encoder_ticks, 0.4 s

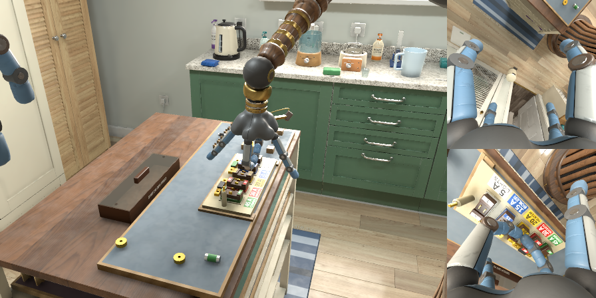R joints 48 81 -128 118 59 -62 -17, 513 -193 80, 5 1 -100, -15 99 1, 1, tips 0 -11 162, 127 0 172, 0 10 162, -131 0 170. L joints -19 101 81 112 -104 -94 -5, 522 553 511, 0 0 -100, 0 -100 0, 195, tips 0 110 179, 110 0 179, 0 -110 179, -110 0 179. Torso joints 566. Base. Camera 92 719 664, 44 -77 -46, -87 -48 -2
2590,2973,597,3392,2717,1348,1857,1,0,-11,162,127,0,172,0,10,162,-131,0,170,1836,3200,2971,3321,869,980,1996,195,0,110,179,110,0,179,0,-110,179,-110,0,179,566,0,0,2048

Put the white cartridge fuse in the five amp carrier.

2661,3015,575,3362,2742,1411,1757,0,0,-8,160,132,0,169,0,7,159,-133,0,168,1836,3200,2971,3320,869,980,1996,195,0,110,179,110,0,179,0,-110,179,-110,0,179,566,0,0,2048
